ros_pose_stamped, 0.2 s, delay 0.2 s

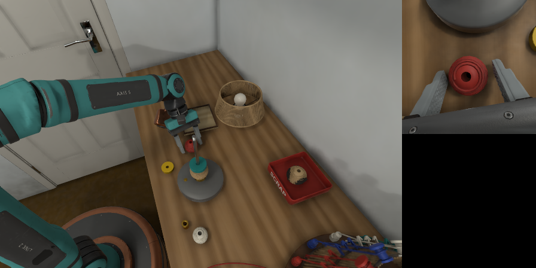R 491 296 825, 19 -43 -88, -92 -39 0, 62. Camera 518 -183 1441, 2 65 -76, 99 -12 -7
pose: {position: {x: 0.4908, y: 0.2959, z: 0.8253}, orientation: {x: 0.810, y: -0.534, z: 0.203, w: 0.133}}
gripper: {position: 0.0624}

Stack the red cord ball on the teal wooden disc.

pose: {position: {x: 0.4909, y: 0.2959, z: 0.8324}, orientation: {x: 0.809, y: -0.537, z: 0.201, w: 0.132}}
gripper: {position: 0.0437}
